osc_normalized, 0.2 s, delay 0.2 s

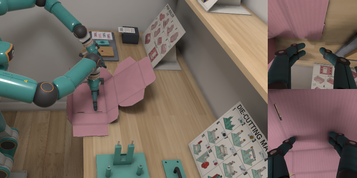R 544 -24 839, 9 1 -100, 3 100 2, 93, tips 0 -56 145, 12 53 146, -12 54 146. L 598 265 857, 55 -10 -83, 4 100 -9, 38, tips 0 29 146, 12 -27 147, -12 -26 147. Base. Camera 470 -1025 1723, 20 76 -62, 98 -15 13

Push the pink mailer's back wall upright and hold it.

[0.000, 0.000, 0.000, 0.000, 0.000, 0.000, -0.23, 0.000, 0.000, 0.000, 0.000, 0.000, 0.000, 0.000, 0.000, 0.000, -0.032, -0.015, 0.045, -0.032, -0.056, -0.143, -0.58, 0.000, 0.025, 0.003, 0.000, -0.020, 0.003, 0.000, -0.026, 0.000, 0.000, 0.000, 0.000]
